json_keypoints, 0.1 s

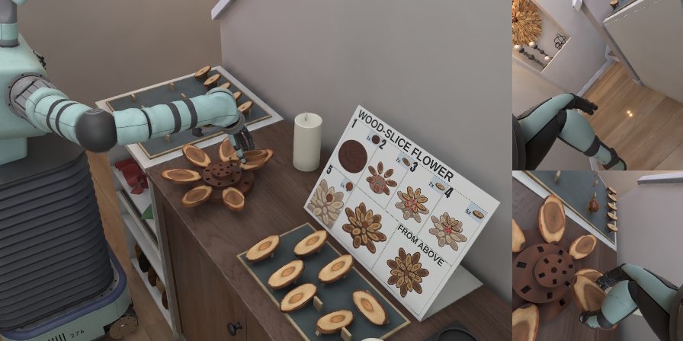R 510 -519 924, 12 -33 -94, 67 72 -17, 47, tips 12 12 104, 18 72 108, 3 72 105. L 179 491 809, 0 0 -100, -100 0 0, 81, tips 13 10 103, 18 -89 104, 3 -90 105. Base. Camera -77 -1558 1816, 40 67 -62, 85 -52 -1
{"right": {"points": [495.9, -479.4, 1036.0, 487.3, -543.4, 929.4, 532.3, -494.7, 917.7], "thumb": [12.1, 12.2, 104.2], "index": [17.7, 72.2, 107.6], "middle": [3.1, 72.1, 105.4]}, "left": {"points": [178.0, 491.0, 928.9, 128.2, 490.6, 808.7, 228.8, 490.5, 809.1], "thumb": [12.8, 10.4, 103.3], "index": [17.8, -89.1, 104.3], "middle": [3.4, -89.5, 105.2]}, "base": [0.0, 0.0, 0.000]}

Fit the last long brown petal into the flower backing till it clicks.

{"right": {"points": [507.7, -509.8, 1021.9, 498.8, -571.3, 915.9, 537.1, -536.7, 905.7], "thumb": [13.0, 36.4, 98.6], "index": [17.4, 63.9, 107.8], "middle": [3.8, 54.2, 101.6]}, "left": {"points": [178.2, 491.0, 928.9, 128.3, 490.5, 808.7, 228.9, 490.4, 809.1], "thumb": [12.7, 10.3, 103.3]}, "base": [0.1, 0.1, 0.000]}
